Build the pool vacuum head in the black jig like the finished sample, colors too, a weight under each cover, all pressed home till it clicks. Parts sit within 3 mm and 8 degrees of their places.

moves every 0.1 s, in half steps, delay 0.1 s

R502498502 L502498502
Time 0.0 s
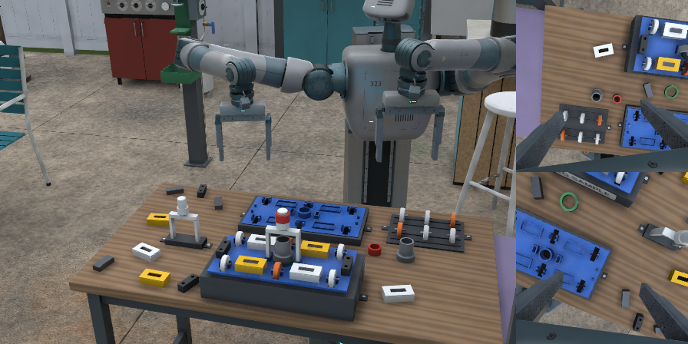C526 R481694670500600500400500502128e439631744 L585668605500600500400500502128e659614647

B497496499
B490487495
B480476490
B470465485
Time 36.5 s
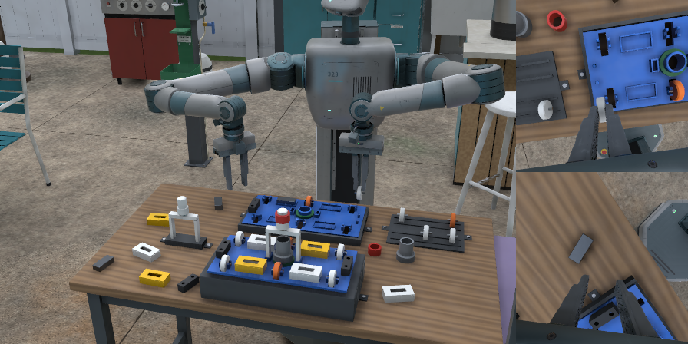C526 R469732700501600501590499543044e407668760 L565726674501600500404501529013e646640661

R425530519500546500500
R442536516500544500500 L500506502
R461538511500540500500
R480528507500528502500
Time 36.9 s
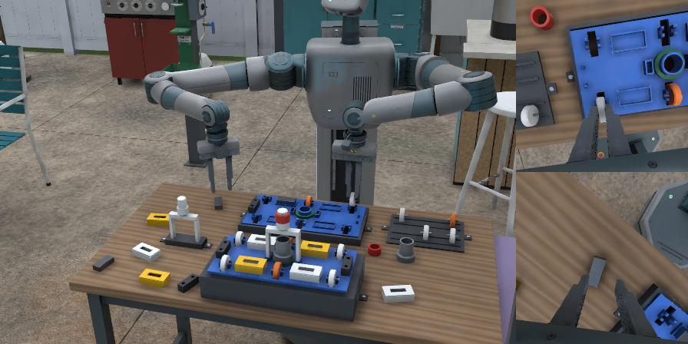C526 R456738702501600501599499515044e406665771 L563730675500600500404500529013e644642661

hold
hold
hold
hold
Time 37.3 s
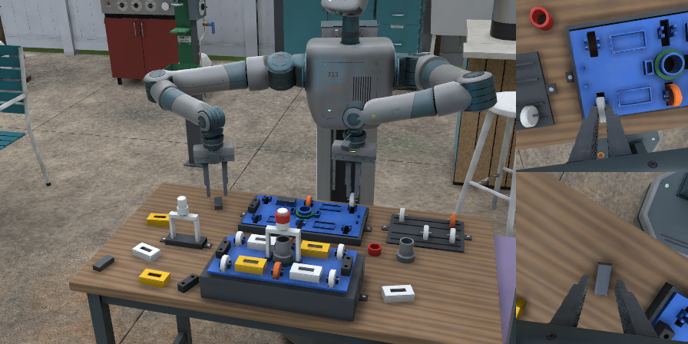C526 R455740703500600501600500508044e406666772 L563730675500600500404500529013e644643661

hold
L502498502
R506496501 L504498503
hold
L504498501
hold
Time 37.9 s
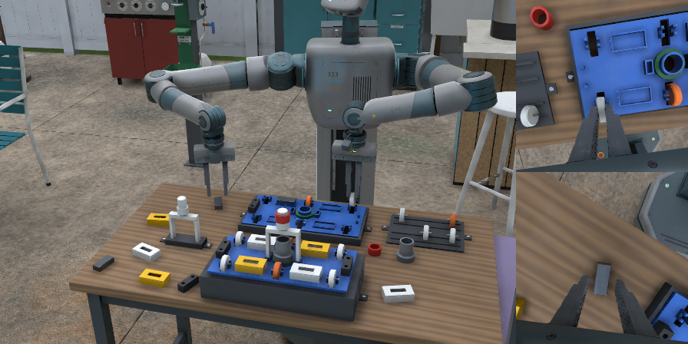C526 R455740703500600501600500508044e406666771 L563730675500600500404500529013e645642661

hold
hold
R502510500 L502510502
R502520498500498500500 L501520504500498500500
R502530498 L501526504
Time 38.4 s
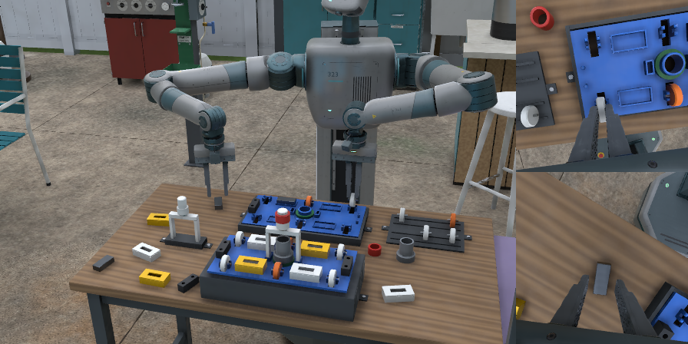C526 R456741702500600501600500509044e406666771 L563732675500600500404500529013e644643661

R502532500 L501526504
R502530500 L502528502e494514497
R502524502 L502532502
R502516502 L504536503
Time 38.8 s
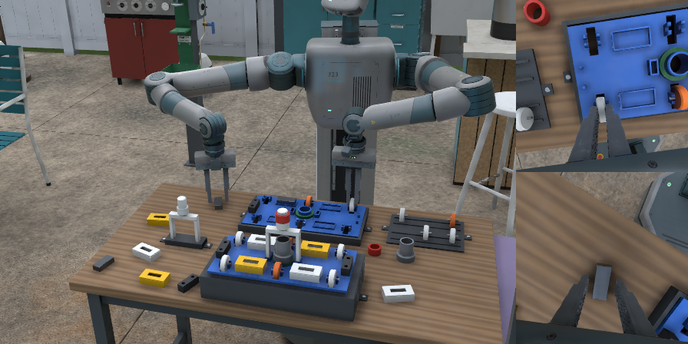C526 R456746702500600501600500509044e406668770 L563736675500600500404500528013e644646660

L504536503
L502532502
L502528502
L502514502
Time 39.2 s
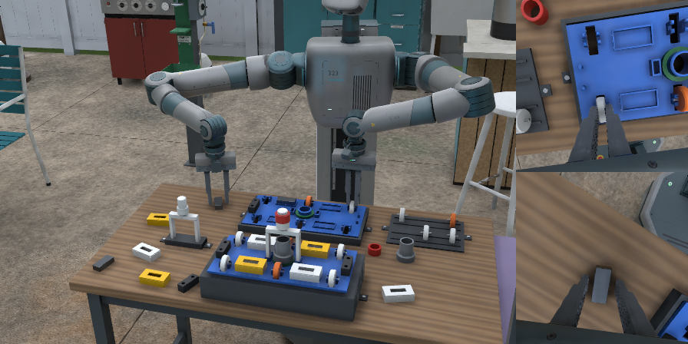C526 R456748703500600500600500509044e406668770 L563737675500600500404500528013e643647660

L504500503
L504498503
hold
L502496502
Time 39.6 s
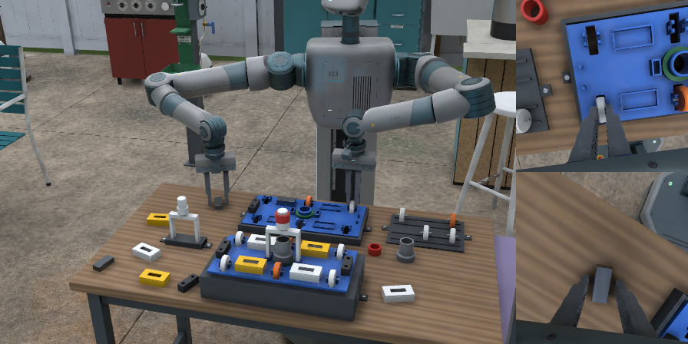C526 R456748702500600501600500509044e406668770 L563737675500600500404500528013e644647660

hold
hold
hold
R502498502498500500460 L502498502500500500519
R502498502498500500460
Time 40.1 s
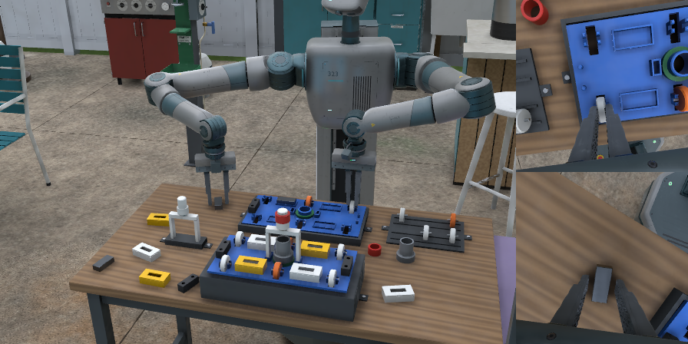C526 R456748702500600501600500509044e406668770 L563737675500600500404500528014e644647660

R502498502500500500460
R502498500500500500490
R502498500500500500490
R502498500500500500490
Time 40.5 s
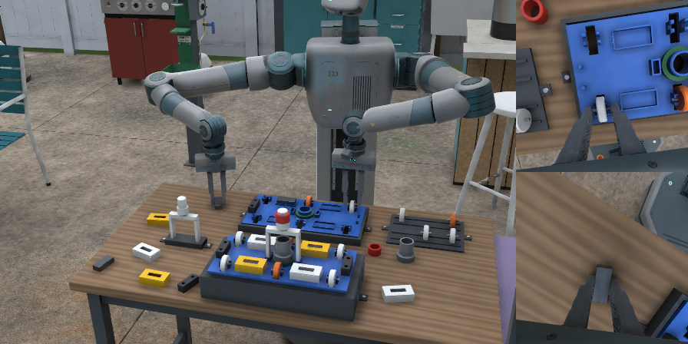C526 R456748702500600500600499509025e406668770 L563737675500600500404500528032e644647660

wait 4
R502482502 L502480500
R504464501500498500500 L502462500
R511430496500488500500 L502448502
R527408489500476500500 L508446499
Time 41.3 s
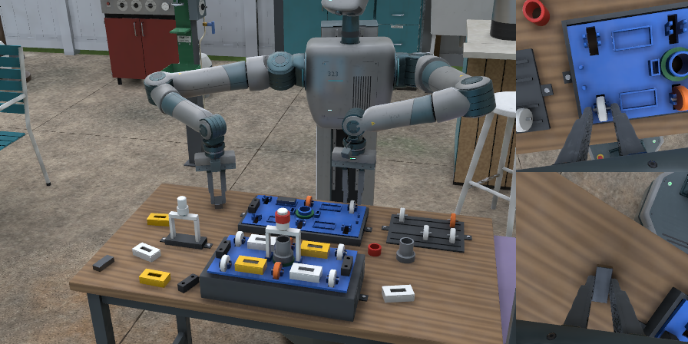C526 R456745702501600500600499510025e406667770 L563734675500600500404500528032e644644660

R554408471500466500500e508502434 L532452480
R582426454500460500500e517514395 L563460457e572476515
R605454440500458500500e529526363 L591472435e596484522
R618476432500458500500e542534349 L609484425e611496527
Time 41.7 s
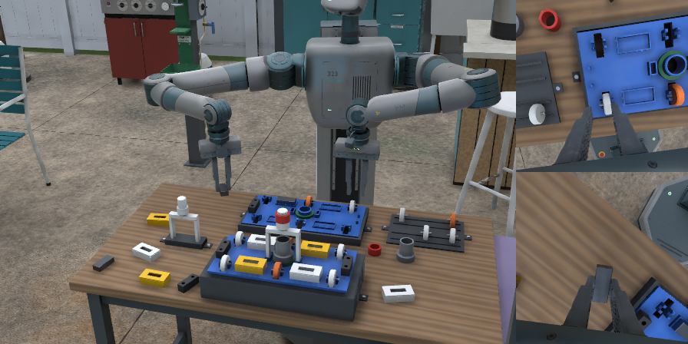C526 R464731697501600500596499529025e408668757 L569726671500600500404500528032e654640663

R622490433500458500500e552538349 L615494419e610504531
R623496431500458500500e562534351 L615498419
R622498433500458500500e572530355 L615502419
R623498431498458500500e581524360 L615504419
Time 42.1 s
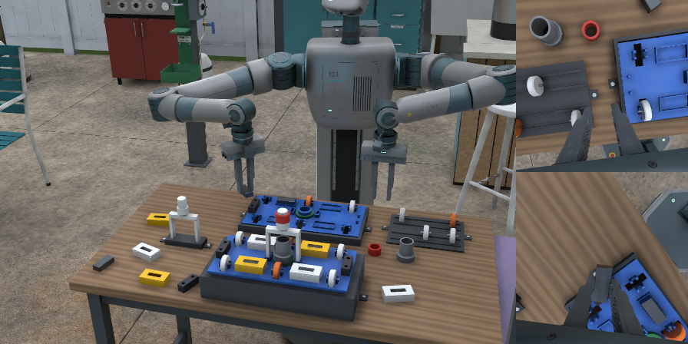C526 R484730685500600501586499551025e418674732 L587725657500600500404500528032e672640668

R622498433498458500500 L616510420
R623496431498458500500 L612516423
R623496431498458500500 L595526436
R623496431500458500500e602504389 L572532452
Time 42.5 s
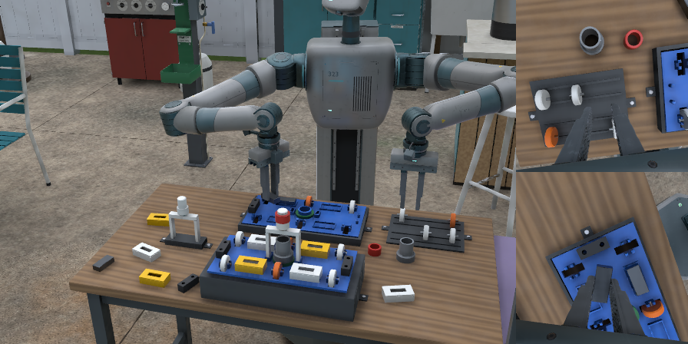C526 R504730673500600501571499570025e433677710 L605727644499600500404499528032e685644674

R620496433498458500500e605480395 L542526473
R621496431498458500500e601472405
R618500432498456500500e608476412
R614506436498458498500
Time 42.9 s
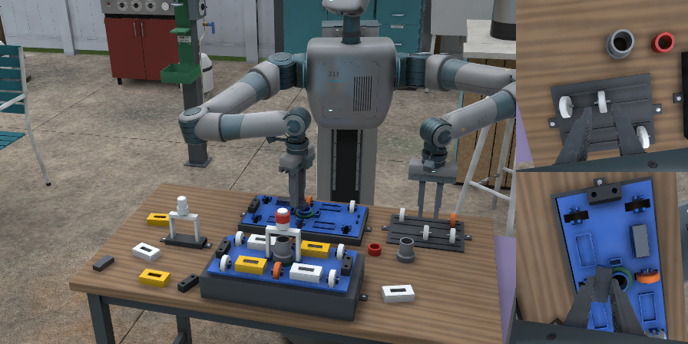C526 R524730662500600501552499585025e450674694 L613731639500600500404500528032e688646675

R588522451498460498500 L500498502
R559538468498464500500
R527536485498476500500
hold
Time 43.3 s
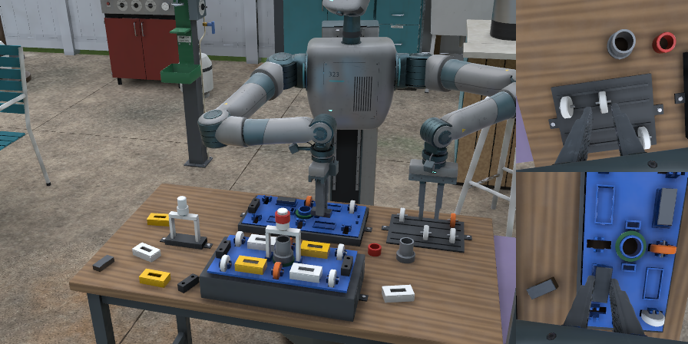C526 R539734653500600501531500595025e461675687 L613732639500600500404500528032e688646675

hold
hold
hold
hold
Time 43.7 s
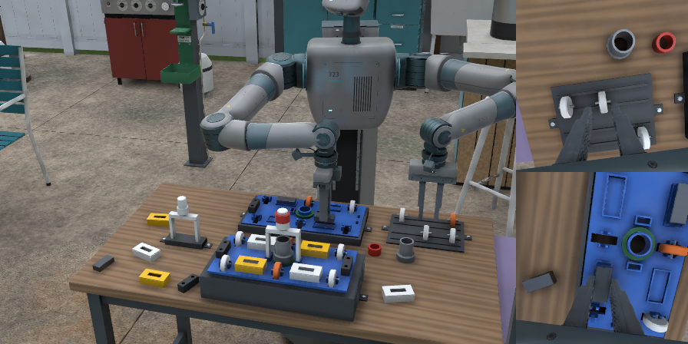C526 R539736653500600500529500596025e461676687 L613731639500600500404500528032e688646675

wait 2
R497498504 L498498502
L495498503
hold
R498496502
hold
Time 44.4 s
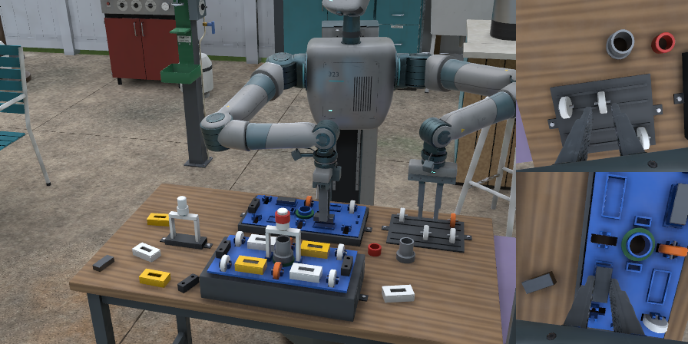C526 R539736653500600500529500596025e461676687 L612731639500600500404500528032e687646675

hold
R500504502 L500508500
R500514500500498500500 L498520500
R500520500 L498532500
R500520500 L498536500
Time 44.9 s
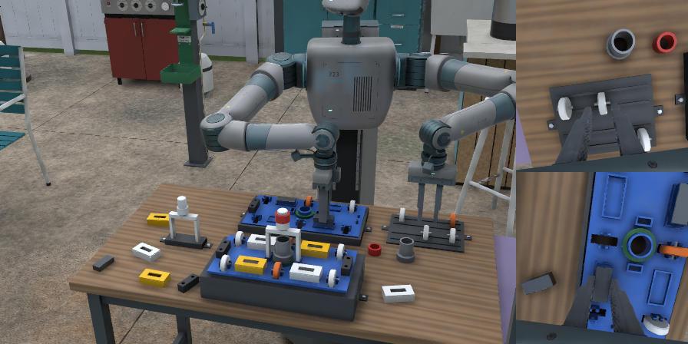C526 R539738653500600500528500596025e461677687 L612734639500600500404500528032e687648675

R500516502 L498532500
R499512504 L500526502
L499516504
hold
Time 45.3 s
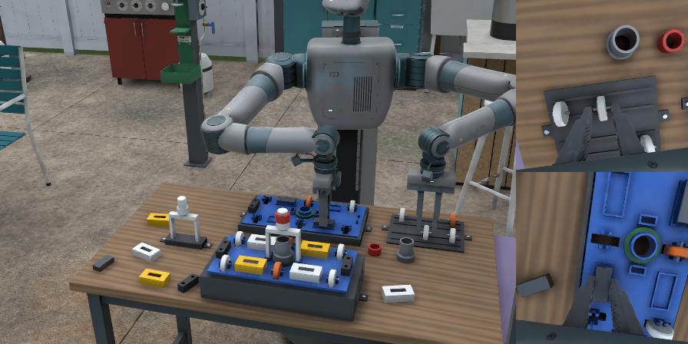C526 R539741653500600500528500596025e461679687 L612739638500600500404500528032e687651674

hold
L500498502
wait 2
R498498502500500500515 L500498502500500500468
hold
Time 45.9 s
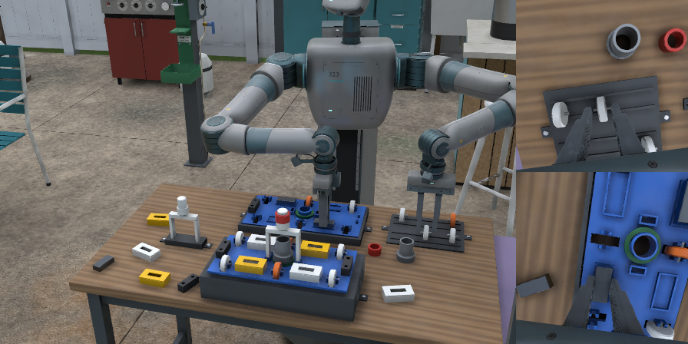C526 R539741653500600500528500596025e461679687 L612740638500600500404500528026e687651674

hold
hold
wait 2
R502484502 L500482502e498488500
R498466500500498500500 L496464501e496480499
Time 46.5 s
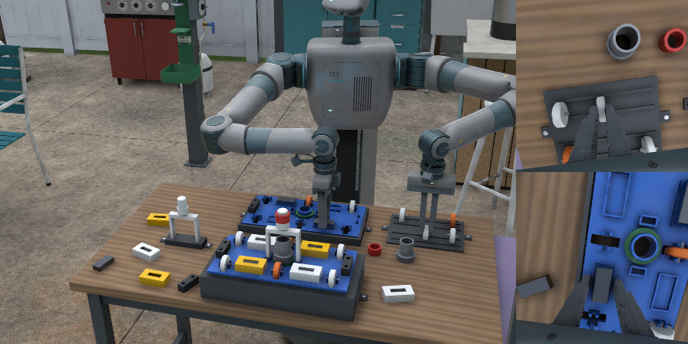C526 R539741653500600500528500596040e461679687 L612740638500600500404500528013e687651674

R489436494500488500500 L483436503e490462498
R473414483500474500500 L466418508
R449406466500462500500 L437414513
R428412450500456500500 L410424516
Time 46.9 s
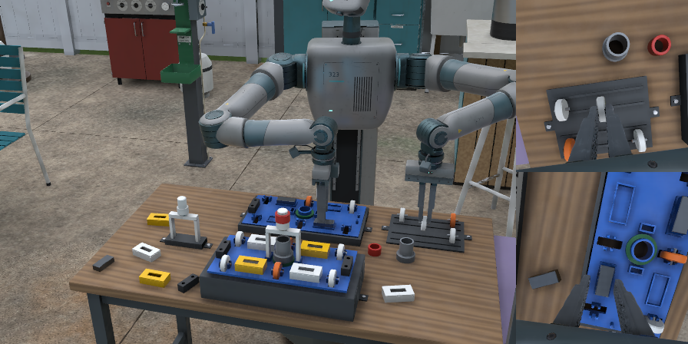C526 R535729650500600500516500599040e459671687 L608728639500600500404500528013e684644674

R410428437500454500500 L389446518
R399442429500454500500 L376464520e398474459
R394454424500454500500 L374478522
R392464423500454500500 L372486521
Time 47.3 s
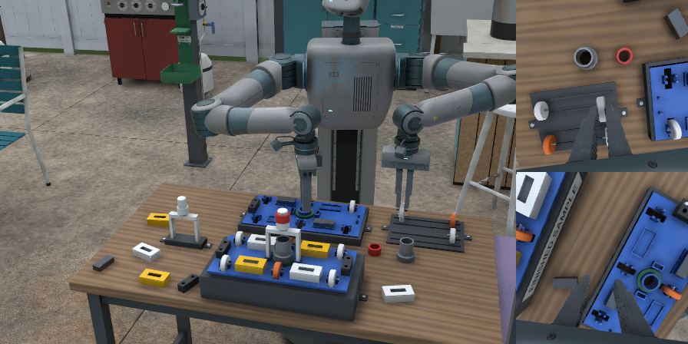C526 R520718639500600501490499600040e453664690 L589721642500600500404500528013e668639667

R392472423500452502500 L372494521
R393476421498452502500 L372504521
R391482421498452502500 L376518522e385514475
R389484420498452502500 L385532519e388520479
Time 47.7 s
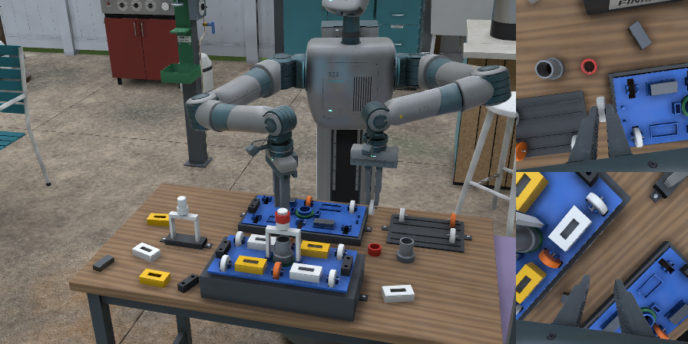C526 R502714625500600501464499593040e451661692 L567721645501600500404500528013e649639662

R389486420498452502500 L412546516
R391488421498452502500 L441552511
R393492419500454502500 L472540507
R396494422498454502500
